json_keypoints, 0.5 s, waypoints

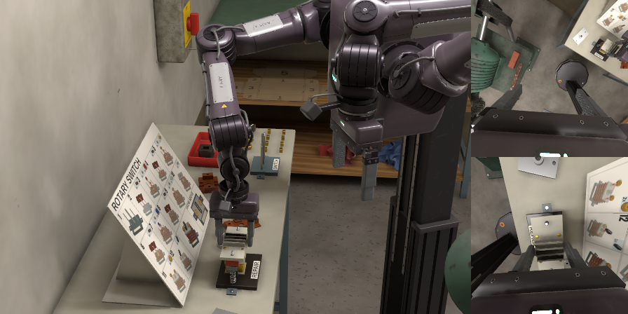R 405 27 96, 0 0 -100, 92 -40 0, 61. L 286 387 446, 0 0 -100, 0 -100 0, 110. Base. Camera 767 1374 1068, -23 -85 -47, -96 27 -2
{"right": {"points": [404.6, 27.1, 216.2, 367.4, 43.3, 96.2, 441.7, 11.3, 96.1]}, "left": {"points": [285.9, 387.6, 565.7, 285.7, 322.3, 445.9, 285.6, 452.3, 445.6]}, "base": [0.0, 0.0, 0.000]}

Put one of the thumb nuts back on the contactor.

{"right": {"points": [404.8, 27.2, 230.3, 363.2, 45.1, 110.3, 446.2, 9.4, 110.2]}, "left": {"points": [285.6, 387.6, 565.8, 285.4, 322.4, 445.9, 285.4, 452.4, 445.7]}, "base": [0.0, -0.1, 0.000]}
